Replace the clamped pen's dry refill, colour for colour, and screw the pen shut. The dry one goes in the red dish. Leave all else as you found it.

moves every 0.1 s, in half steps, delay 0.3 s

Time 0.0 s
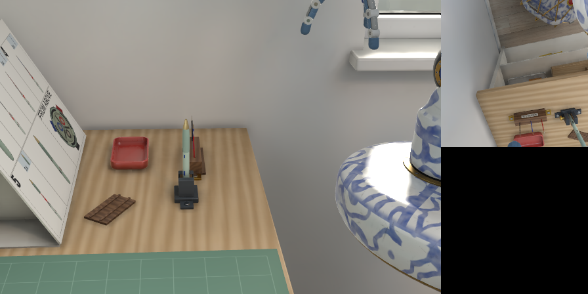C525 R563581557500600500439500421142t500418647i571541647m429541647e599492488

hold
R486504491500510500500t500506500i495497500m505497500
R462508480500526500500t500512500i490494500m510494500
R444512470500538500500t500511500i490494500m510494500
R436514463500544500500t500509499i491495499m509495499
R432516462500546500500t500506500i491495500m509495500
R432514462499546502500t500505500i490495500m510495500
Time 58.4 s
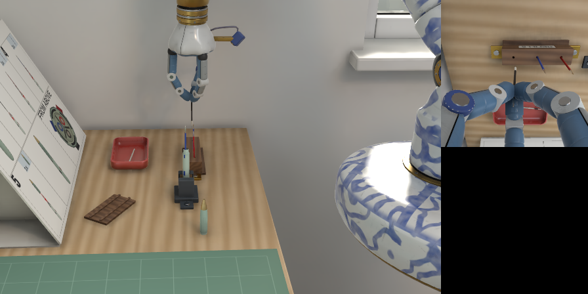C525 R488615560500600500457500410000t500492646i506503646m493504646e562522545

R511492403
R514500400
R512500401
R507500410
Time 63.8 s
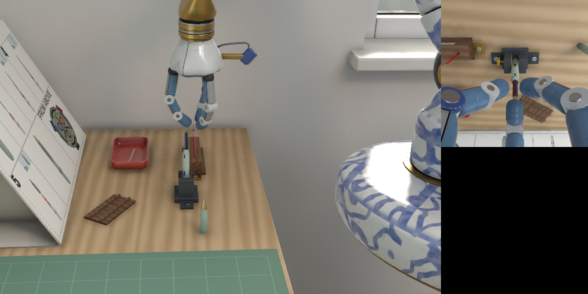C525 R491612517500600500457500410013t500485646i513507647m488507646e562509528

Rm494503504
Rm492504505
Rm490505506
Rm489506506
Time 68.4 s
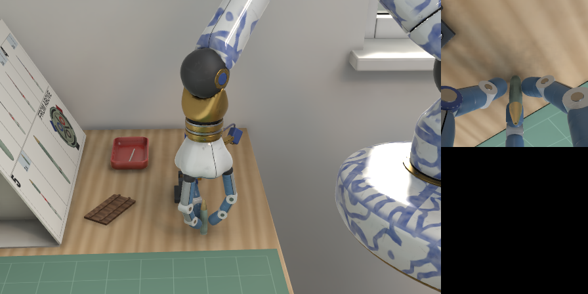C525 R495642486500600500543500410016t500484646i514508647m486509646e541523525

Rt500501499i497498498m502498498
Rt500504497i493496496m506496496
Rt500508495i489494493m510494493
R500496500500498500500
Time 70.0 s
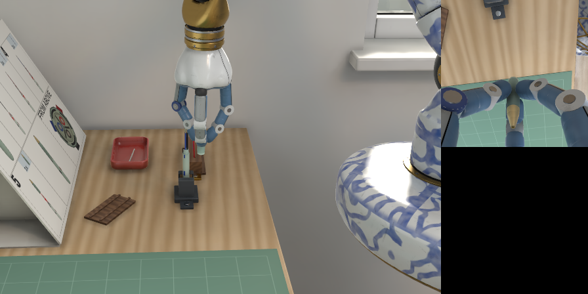C525 R494605491499600500586501449007t500488646i509505646m490506646e559513532

R480502571500464500500
R485500554502474501500
R492500531502484501500
hold
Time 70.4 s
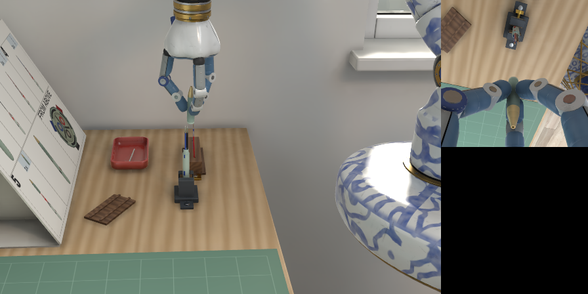C525 R489601510500600500599500484007t500488646i509505646m490506646e562519542

hold
hold
hold
R501518498e494512506
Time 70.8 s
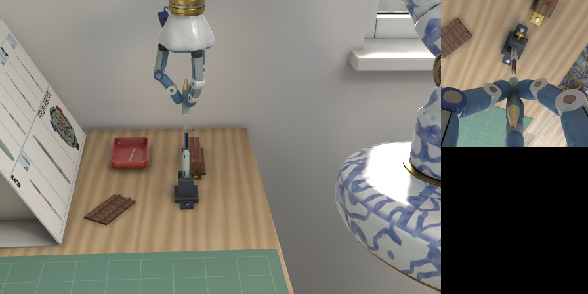C525 R487601517500600500600500497007t500488646i509505646m490506646e562522545

R501538498
R501546498
R501544498
R500544500
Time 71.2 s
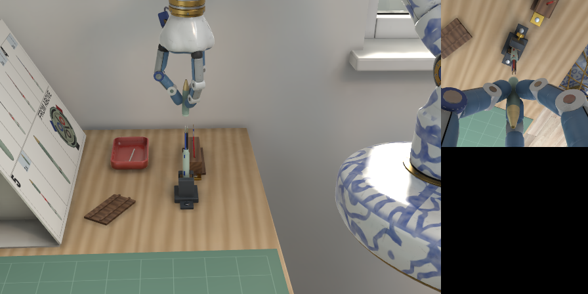C525 R487603517500600500600500497007t500488646i509505646m490506646e562523546

R500542500
R500532500
R500520500
R500510500
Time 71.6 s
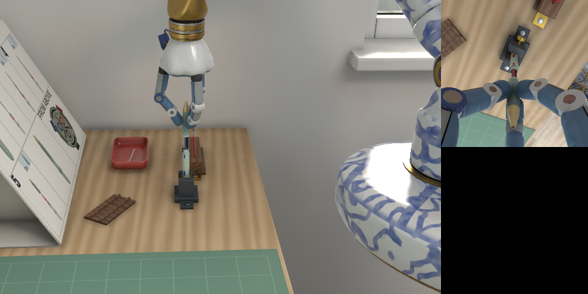C525 R487613517500600500600500497007t500488646i509505646m490506646e559527548

Rt500507497m509494495
hold
hold
R500502500500548500500
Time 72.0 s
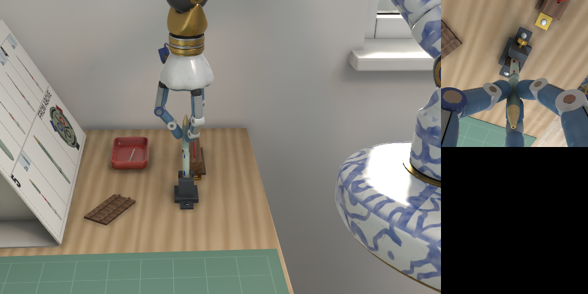C525 R487618517500600500600500497007t500488646i509505646m490506646e558529548

R500502500500594500500e496476478
R499502497500608500500
R498504499498610499500
R498502499499610502500
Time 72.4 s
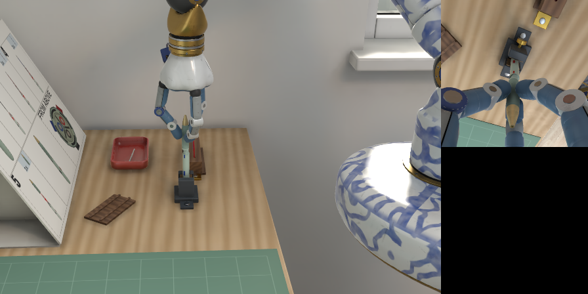C525 R487618517500600500599500483007t500487646i509504646m490506646e558527547

R500500500499610502500
R498500499500610500500e497478470
R498500499500612500500i488495493m508493495
R498502499500610500500
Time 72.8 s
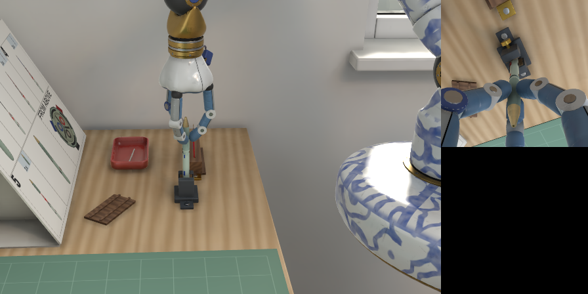C525 R487619517500600500555500416007t500488646i510505647m490507646e557521540

R498502499500610500500
R498502499499610502500
R498502499499612502500
R498502499498610499500
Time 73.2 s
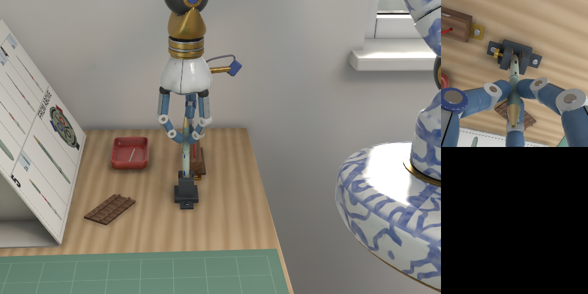C525 R487619517500600500475500403007t500488646i510504646m490506646e556516533

R498502499498610499500e493490475
R498502499500610500500
R500502500500610500500t500508496i489496495m508494496
R501502498500612500500
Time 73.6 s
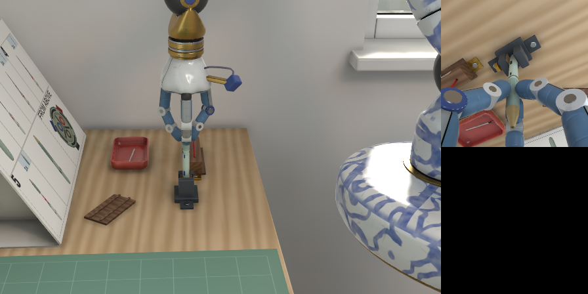C525 R487619517500600500412500453007t500487646i509504646m490506646e555512525

R501502498500612500500
R501502498500610500500
R501502498499610502500
R501502498500610500500i491494495m510494494
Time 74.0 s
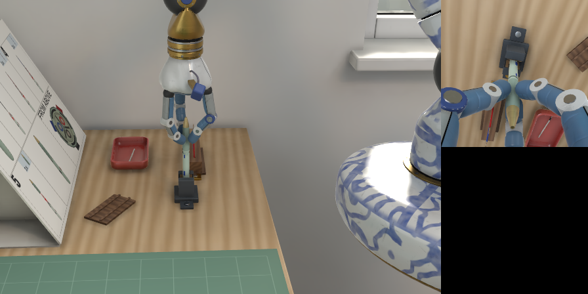C525 R486619517500600500406500534007t500488646i509505646m489506646e554510519

R501502498498610499500e494498479
R499502496498610499500
R499502496500610500500
R499502496500610500500
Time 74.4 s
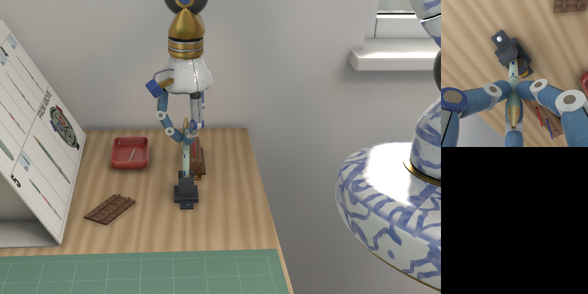C525 R486619517500600500462500593007t500488645i509505646m489506646e553508512

R499502496500610500500
R499502496500610500500
R499502496500602500500
R499502496500566500500i489494493m509491494
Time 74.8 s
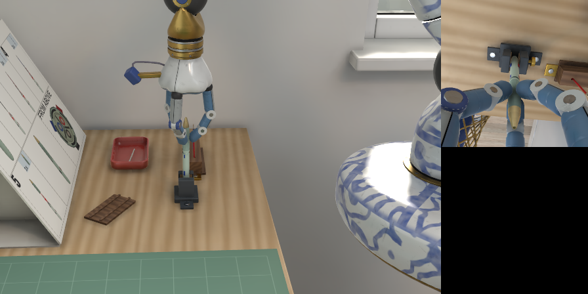C525 R486619517500600500542500591007t500489645i510505647m490507646e552507507

hold
hold
hold
R499502496498492499500t500503499i494497497m504496498
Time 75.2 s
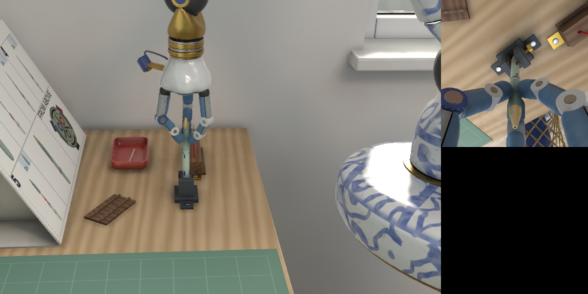C525 R487619517500600501591500542007t500489645i510506647m490507646e551507502

R499502496498480499500t500499500i500500501m501500500
R499502496500444500500i501500500m499500500
R499502497500408500500t500498500i501500500m498501500e504502526
R500502500500392500500t500498500i501500499
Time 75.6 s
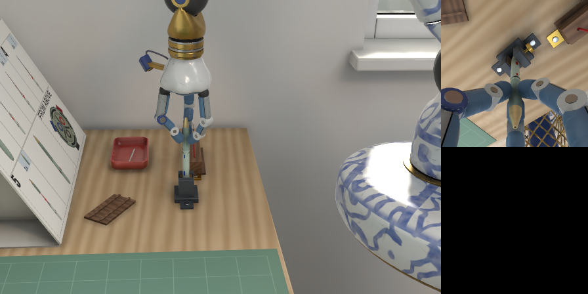C525 R487619517500600500591500542007t500489645i510506647m490507646e551507502

R500500500500388500500t500497500i501500499m498501500
R501498498500388500500t500498500i502500499m498501499
R500498500500390500500
R499500502500390500500
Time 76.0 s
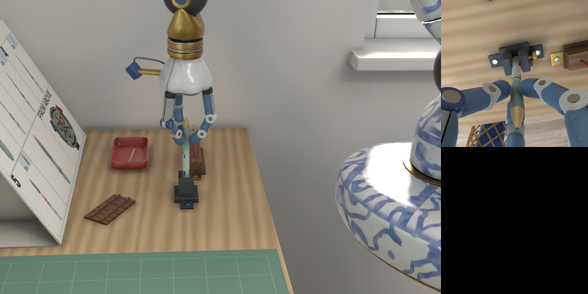C525 R486619517500600500553500585012t500487645i512508647m488509646e551507506

R499500502500392500500e506506533
R500500500500390500500
R502498501500390500500t500499501i501501501m500500501
R502498501500390500500t500498501i501501500m499500501
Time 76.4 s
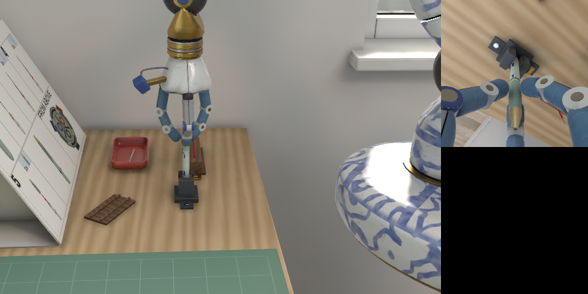C525 R486619516500600500473500596016t500485645i514507646m486509645e552508511

R500500500500390500500t500498501
R499500502500392500500i501501500
R499498502500390500500t500499500e506512535
R500498500500390500500t500499500
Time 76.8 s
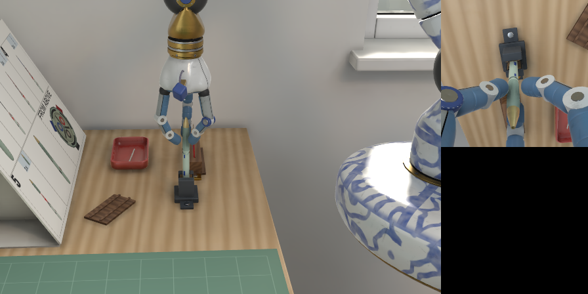C525 R487619516500600500411500545017t500484646i515508647m485510646e554509518

R500500500500390500500
R500500500503392499500
R500500500502390501500e505518537
R500500500500390500500
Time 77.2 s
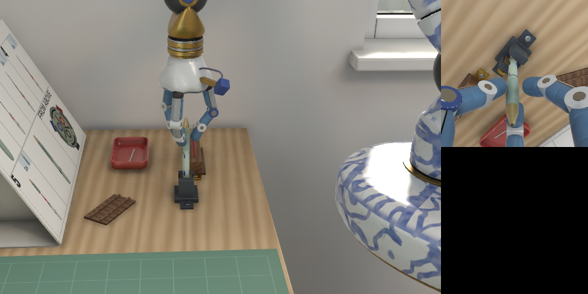C525 R486619517500600500406500465019t500483646i515509647m485509646e555512525

R502500501500392500500
R500498500501392498500
R500498500501390498500
R500500500500390500500
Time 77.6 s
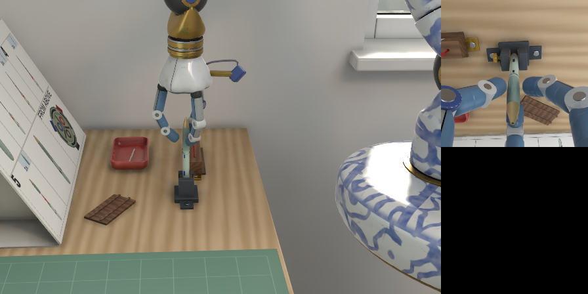C525 R486619517500600500462500408019t500482646i515509647m485509646e556515532

R502500501500390500500e505530537
R500500500500390500500
R499500502500392500500
R500498500500390500500
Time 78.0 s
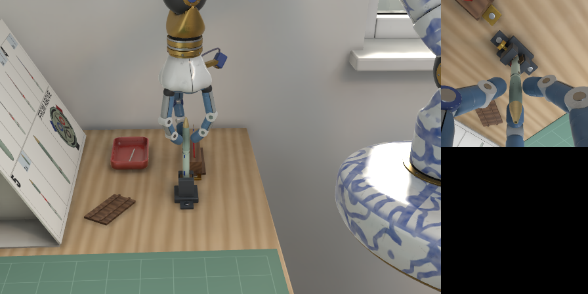C525 R486619516500600500541500409019t500482646i515509647m485509646e557520539

R502498501502398501500
R499500502502436501500
R500500500e499512510
Re498508506
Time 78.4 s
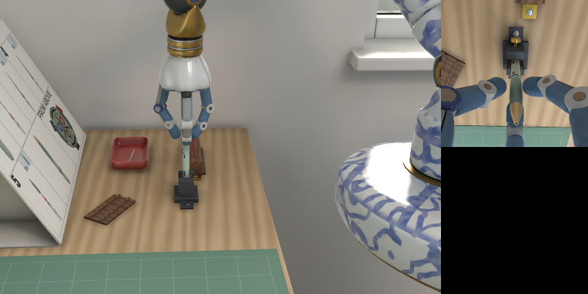C525 R486618516500600500595500469019t500482646i515509647m485509646e557527546

hold
Rt500502500i498499500m501499500
Rt500504500i496498500m503497500
R502502501t500504500
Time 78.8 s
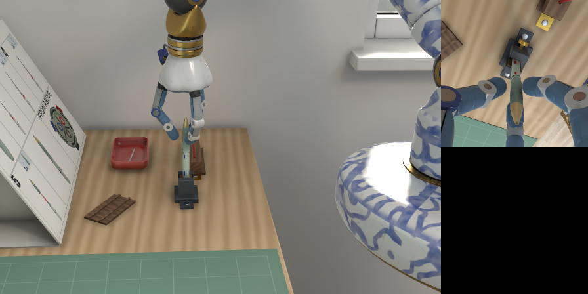C525 R486618516500600500600500497019t500482646i515509647m485509646e557529549

Rt500504500i496497500m504498500
Rt500504500i496497500m504498500
Rt500504500i495497500m504498500
Rt500501500i498499499m501500500
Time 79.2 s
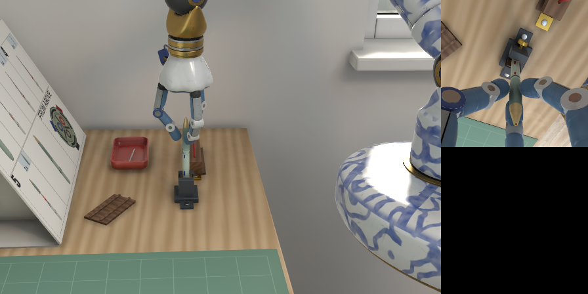C525 R487619517500600500600500497012t500486646i512507647m487507646e557529549

Rt500503498i494497496m505497497
Rt500507496i489494493m510494494
Rt500509495i487492492m513493492
R500498500500506500500
R500498500498546499500i488493493
R500498500498588499500
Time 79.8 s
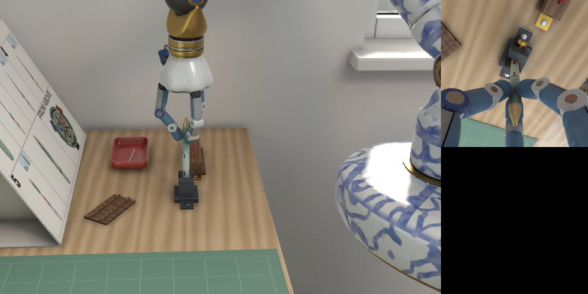C525 R487619517500600500600500496008t500489646i510506647m489506647e557529549

R498498499500606500500
R498498499500610500500i487494493
R500498500500612500500e499472470
R500498500500610500500
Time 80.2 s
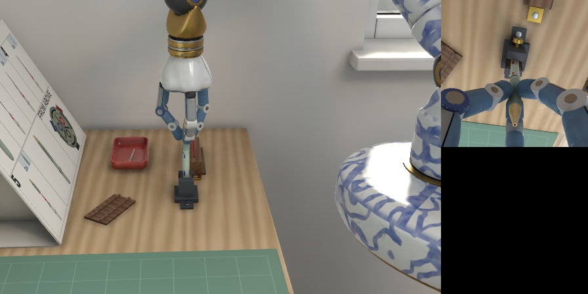C525 R487619517500600500593500464007t500489646i510505646m490506646e557527546

R500500500500610500500
R500500500499610502500m510493494
R498498499500610500500
R498498499500612500500
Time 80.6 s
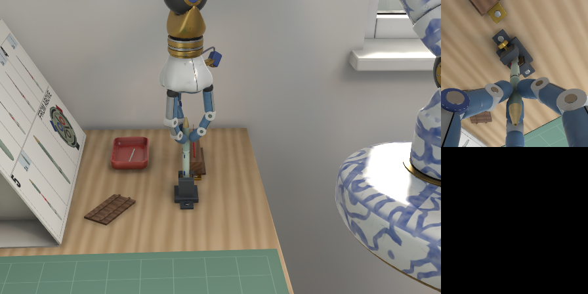C525 R487619517500600500536500407007t500489646i511505647m490506646e557520539

R498500499500612500500e497482470
R500500500500610500500
R500500500500610500500
R500500500500610500500
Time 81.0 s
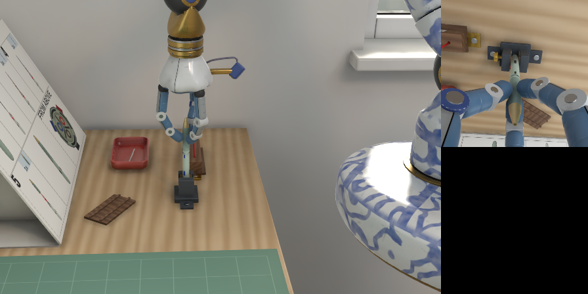C525 R487619517500600500455500411007t500489646i511505647m490506646e556515531

R500498500500610500500
R500500500500612500500
R498500499500612500500
R500500500500610500500e497492476
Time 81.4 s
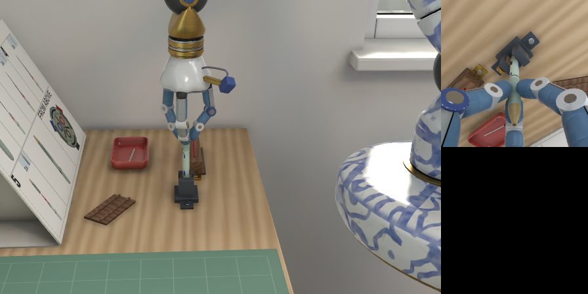C525 R487619517500600500404500472007t500488646i510505646m490505646e555511524

R500500500500610500500
R500500500500610500500
R500500500500612500500
R500500500500612500500
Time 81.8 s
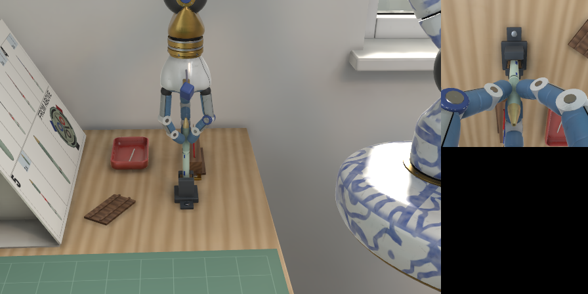C525 R487619517500600500415500553007t500488646i510505646m489505646e554509517

R500500500500612500500
R500500500500610500500
R500500500500610500500
R500500500500610500500
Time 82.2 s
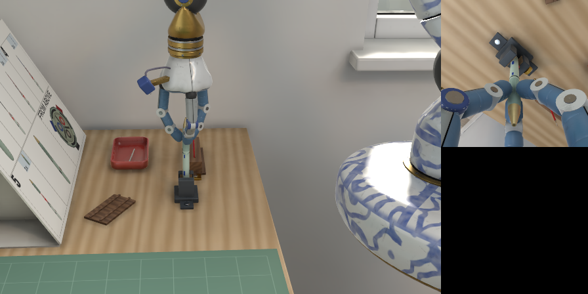C525 R487619517500600500482500598007t500489646i510505646m489506646e553508511

R500500500500610500500e496498480
R500500500500604500500
R500500500500564500500
R500500500501524498500
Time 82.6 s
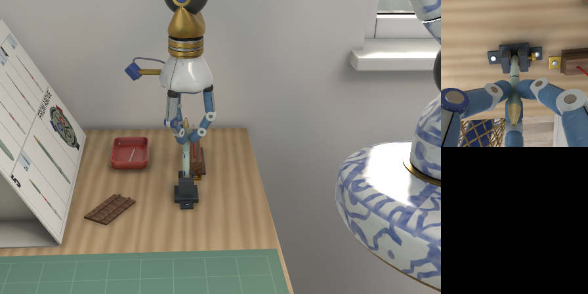C525 R487619517500600500560500580007t500489646i510505646m489506646e551507505

hold
hold
R500500500500492500500t500507497i491496495m508495495
R500500500500480500500t500502499i497499499m503498499
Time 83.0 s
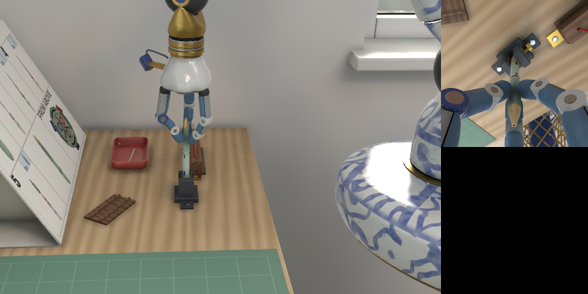C525 R487619517500600500591500541007t500489646i510505646m489506646e551507503

R500500500499446502500t500499500i501500500m499500500
R500500500499410502500t500499500i501500500m499501500
R500500500502394501500t500498500i502500500m499501500
R500500500502392501500t500498500i502501500m499502500
